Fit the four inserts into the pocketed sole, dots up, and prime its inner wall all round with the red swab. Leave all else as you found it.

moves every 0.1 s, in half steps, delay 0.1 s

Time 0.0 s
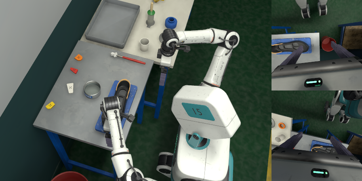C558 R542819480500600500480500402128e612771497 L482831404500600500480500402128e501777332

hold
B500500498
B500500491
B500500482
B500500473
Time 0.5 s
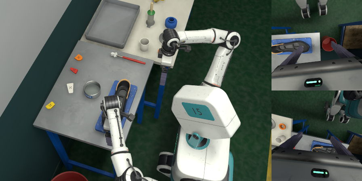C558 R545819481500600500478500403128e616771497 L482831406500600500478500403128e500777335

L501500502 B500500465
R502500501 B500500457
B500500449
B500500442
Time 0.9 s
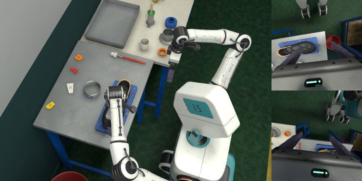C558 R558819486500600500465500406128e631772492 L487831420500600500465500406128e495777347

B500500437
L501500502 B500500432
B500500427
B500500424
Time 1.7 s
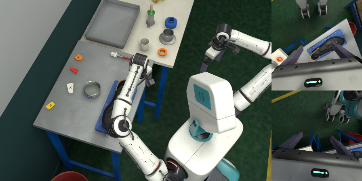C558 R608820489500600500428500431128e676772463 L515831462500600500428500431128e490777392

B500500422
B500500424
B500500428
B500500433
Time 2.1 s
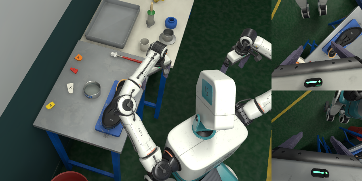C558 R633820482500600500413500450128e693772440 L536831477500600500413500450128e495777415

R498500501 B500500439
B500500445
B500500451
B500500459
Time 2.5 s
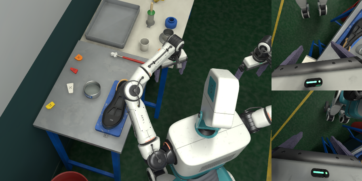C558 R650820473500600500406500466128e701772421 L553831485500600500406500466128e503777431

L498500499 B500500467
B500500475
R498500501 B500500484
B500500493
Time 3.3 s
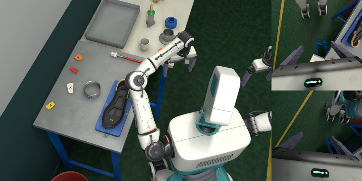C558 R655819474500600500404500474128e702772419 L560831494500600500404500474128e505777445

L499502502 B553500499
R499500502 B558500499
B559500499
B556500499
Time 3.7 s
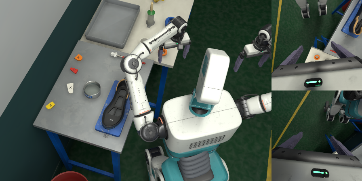C558 R649819498500600500403500474128e696771443 L554831518500600500403500474128e499777469

R500500500 B550500499
B540500500
B528500500
B514500500
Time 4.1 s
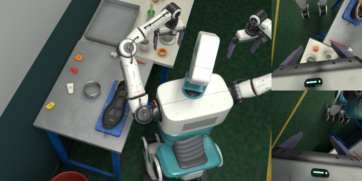C558 R644820516500600500403500474128e691771461 L549832536500600500403500474128e494778487

B504500502
B500500509
B502500519
B506500529
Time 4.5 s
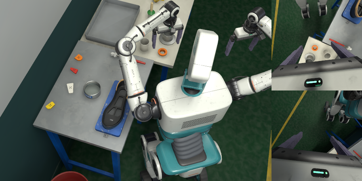C558 R641819519500600500404500471128e690771465 L546831536500600500404500471128e492777486

L496500501 B509500538
R499500502 B511500546
R498500501 B512501554
R498500501 B513501561
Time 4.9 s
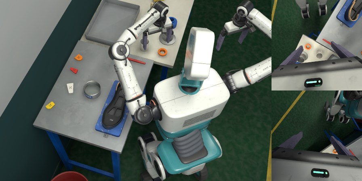C558 R627820532500600500409500458128e682771485 L530831535500600500409500458128e483777478

B514501566
B515501571
B515501575
R498500501 L498500499 B516501578
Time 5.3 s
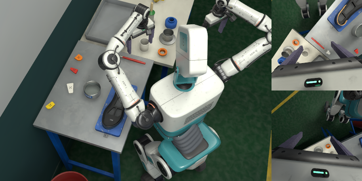C558 R601820546500600500420500440128e665771513 L505831529500600500420500440128e473777462

B516501579
B516501579
B516501578
B516501576
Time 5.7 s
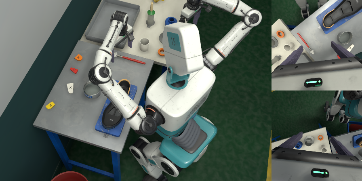C558 R569819556500600500437500422128e640771539 L481831515500600500437500422128e465777443

B515501573
B514501568
B513501563
B512501556
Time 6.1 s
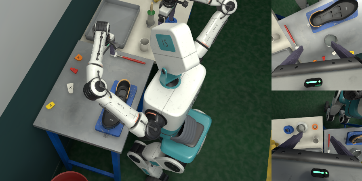C558 R540820557500600500455500411128e613771556 L463831499500600500455500411128e463777425

R502500499 B511500549
L502500501 B509500541
B507500533
B505500524
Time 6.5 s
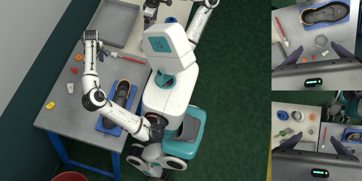C558 R523820555500600500468500405128e595771563 L453831488500600500467500405128e463777414

L500500500 B503500515
R502500501 L501500502
L501500502
hold
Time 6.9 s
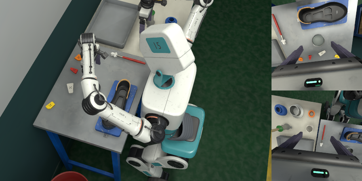C558 R520819555500600500470500405128e592771565 L452831485500600500470500405128e463778412

hold
hold
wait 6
R501500502498502501500
R499500504495506504500
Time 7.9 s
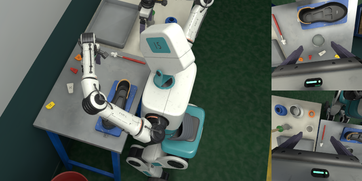C558 R520819555500600499469499405128e592772565 L452831485500600500470500405128e463778412

R498502509492510507500
R497502511490514507500
R496504514486518508500
R494504516482520510500e519532515
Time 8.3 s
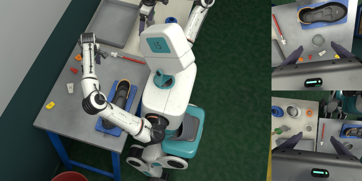C558 R519820557494599491460489409128e595777568 L452831485500600500470500405128e463778412

R493506517478522511500
R491510517474526512500
R487512519472528513500
R482514518470526511500e508558527
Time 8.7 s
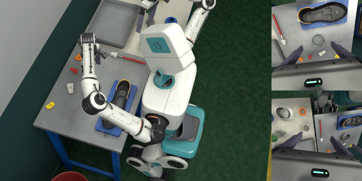C558 R517822561481595475446468422128e599787572 L452831485500600500470500405128e463777412

R476518516467526508500e499562530
R469522514464526505500e491568532
R464524511461524503500e485570532
R457524505461522501500e476568530
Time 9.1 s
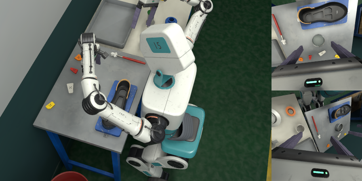C558 R510826564470583454435447446128e597802579 L452831485500600500470500405128e463777412

R449524497461518497500e465564529
R442524488463516495500e451564532
R435524480464512490500e442556528
R429522471467510487500
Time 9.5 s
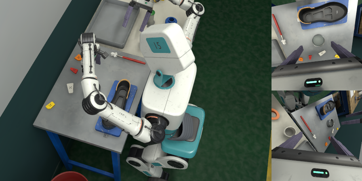C558 R498831562466568435427437473128e587816586 L452831485500600500470500405128e463778412

R426522464472508483500e423536521
R426516458477504480500e419522516 Le500496500
R425512454482504476500e416504511 Le502498499
R421510447488504474500e406492508 Le502502499
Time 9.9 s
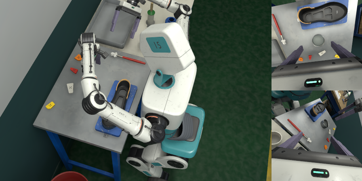C558 R482835553473560424417446487128e569821590 L452831485500600500470500405128e464777412

R425512445496504472500e408482501 Le501502502
R430512450501506470500e410470494 Le499502498
R432510456511508467500e406458485
R435510465519512467500e410448477
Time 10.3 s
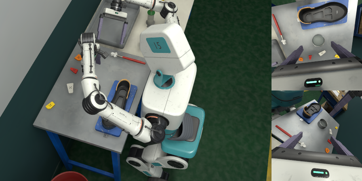C558 R465838542485565426406467490128e547815588 L452831485500600500470500405128e464777412

R441508478526516469500e422444471
R447506491531520472500e427444466
R451500498534522475500e436444461
R457494503533522479500e444446459
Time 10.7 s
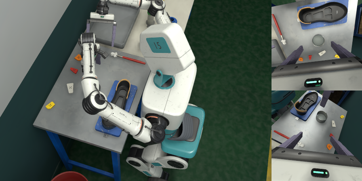C558 R453839539493583444400491499128e530802580 L452831485500600500470500405128e464777412

R462490507533522484500e449448457
R466486510533524486500e459452456
R470482511530524489500e466456458
R476478511527520492500
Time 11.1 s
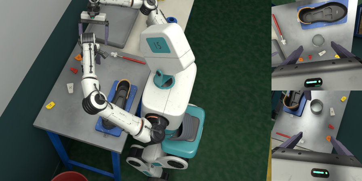C558 R446836541496594467401502516128e520792571 L452831485500600500470500405128e464777412

R480478510524518497500
R484480509522516497500
R488482508516514499500
R489486505512510498500
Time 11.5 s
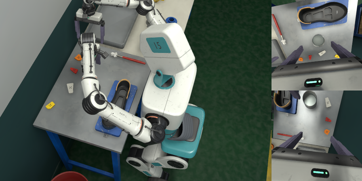C558 R442831543496598483404501529128e516786564 L452831485500600500470500405128e464777412

R493490504508506500500
R496496501504504501500
hold
hold
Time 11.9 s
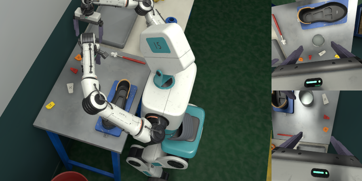C558 R441830544495599487405500532128e516784562 L452831485500600500470500405128e464777412

hold
R491518498500506500460 L486500488
R478538496498512501460 L467500473
R465558494498518501460 L449500457
R456572494498524501500e476522490 L438500448
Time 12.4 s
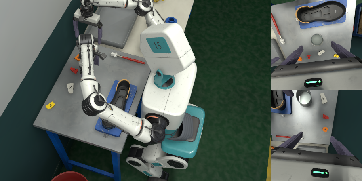C558 R438836543494599486407500538128e513788562 L447831481500600500470500405128e462779408

R452578494498528501500 L431500444
R452578494498528501460 L430500442
R455576495499526502467 L435502444
R457568496499524502500 L441500451e495504476
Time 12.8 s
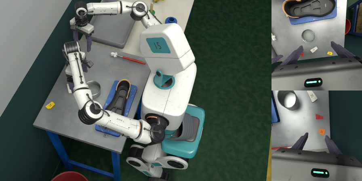C558 R427853542492599487417501556058e507794559 L432831469500600500470501405128e459782400

R470548497499518502500 L455500463
R482528497499510502500 L472500477
R492514500501504502500 L488500489
R496506501500502500500
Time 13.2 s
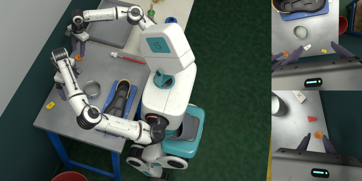C558 R422862541489599487424501565055e504798557 L423831462500600500470500405128e458783398

hold
hold
hold
hold
hold
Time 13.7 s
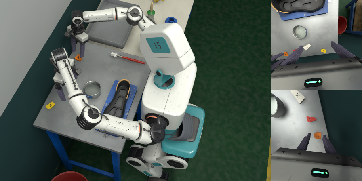C558 R421863541489599487425501566055e503798557 L423831462500600500470500405128e458783398

R494500475506486498506 L494500479
R490502447511470495500 L486500454
R484502421516458491500 L477500430
R484502413518452490500 L473500416e504506438
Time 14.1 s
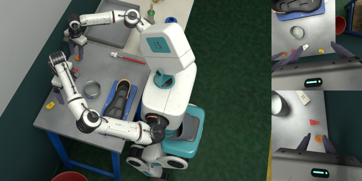C558 R419863531495600492413500550060e497798547 L420831453500600500470500405128e458784391

R487502431515460493500 L473502412e508506437
R491500457509476495500 L475500418e508508445
R494498479504488499500 L481498439
R497500490502494499500 L488500462
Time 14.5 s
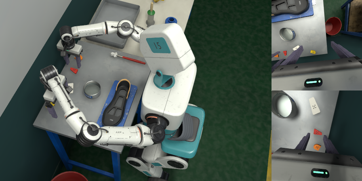C558 R417863520500600500405500530061e491800534 L415831435500600501470501405128e460785379

R499500498 L495500483
hold
hold
R500500500 L500500500
hold
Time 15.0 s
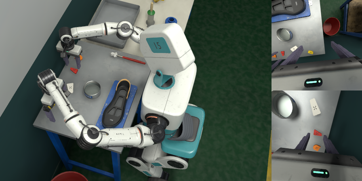C558 R417863520500600500404500529061e491800533 L414831433500600500470500405128e460786377

hold
R496514501500502500500
R492528502500504500500
R492540502
R494542502501502502500
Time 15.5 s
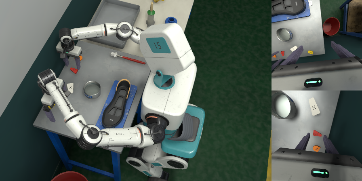C558 R416867520500600500405500531061e490803533 L414831433500600500470500405128e460786377

R498536501
R500524500500502500500
R500512500
hold
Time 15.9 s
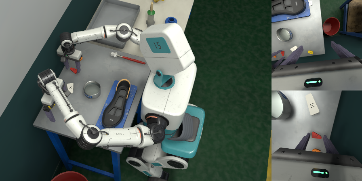C558 R416874520500600500405500532061e489806534 L414831433500600500470500405128e460786377

hold
R501500502500500500473
hold
hold
hold
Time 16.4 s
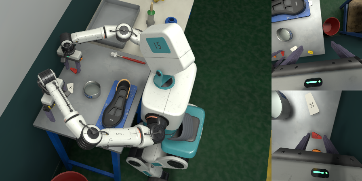C558 R416874520500600500405500532061e490806534 L414831433500600500470500405128e460786377

hold
hold
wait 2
R500500500500500500527
hold
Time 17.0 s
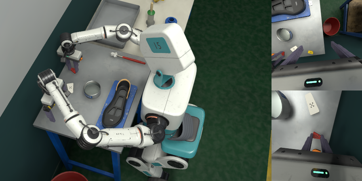C558 R416874520500600500405500532034e490806534 L414831433500600500470500405128e460786377

hold
hold
hold
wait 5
R500486500
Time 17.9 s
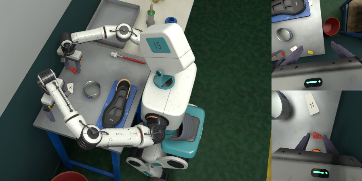C558 R416874520500600500405500532061e490806534 L414831433500600500470500405128e460786377

R500462500
R499448498
R499452498
R500468500
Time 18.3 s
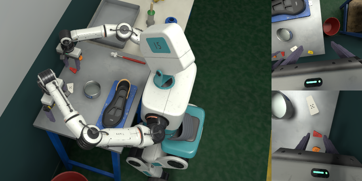C558 R416866520500600500405500532061e490802532 L414831433500600500470500405128e460786377

R500486500
hold
hold
R500500500
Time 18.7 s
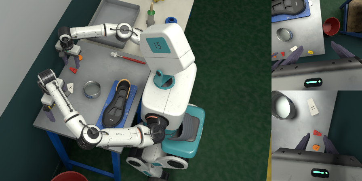C558 R416863520500600500405500532061e490801531 L414831433500600500470500405128e460786377

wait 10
R499516502
R495532504
R493544504500502500500
R497548503
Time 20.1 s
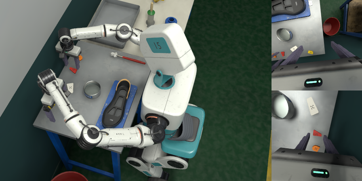C558 R415868521500600500405500532061e489805531 L414831433500600500470500405128e460786377

R499540502
R499526502
R498512501
hold
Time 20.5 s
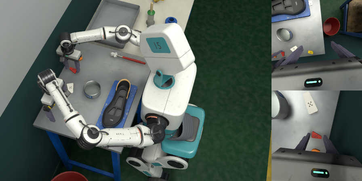C558 R414875521500600500406500533061e489807532 L414831433500600500470500405128e460786377

hold
R500500500500500500473
hold
hold
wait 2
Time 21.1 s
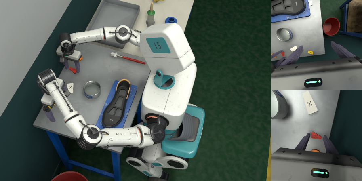C558 R414875521500600500406500533047e489807532 L414831433500600500470500405128e460786377

hold
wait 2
R500476500
R503450497500502500500
R518434482500512500500
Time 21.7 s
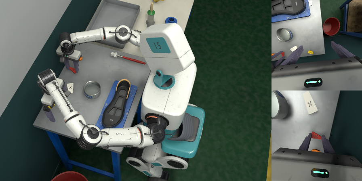C558 R414872521500600500406500533046e489805532 L414832433500600500470500405128e460786378

R536438462500522500500e522442523
R552460444500534500500e529440533
R567484432499542498500e531450532
R574496425498546499500
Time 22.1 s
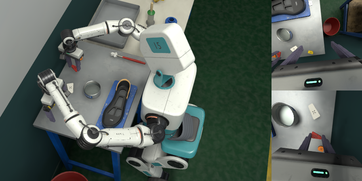C558 R423861511499600501414499551046e495793538 L414831433500600500470500405128e460786377

R573498424498548499500
R573498424499546498500
R573498424499546498500
R571498424498548499500
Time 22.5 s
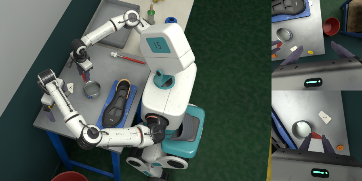C558 R439860494500600501437499578046e499784539 L414831433500600500470500405128e460786377

R571496424498548499500
R571496424500546500500e515458468
R573496424500546500500e517456461
R573498424499546498500e516462457
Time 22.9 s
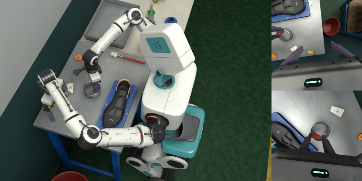C558 R455860478499600501468499595046e503775533 L414831433500600500470500405128e460786378

R571498424498546499500
R572496426498548499500
R572496426500548500500
R570498427500544500500
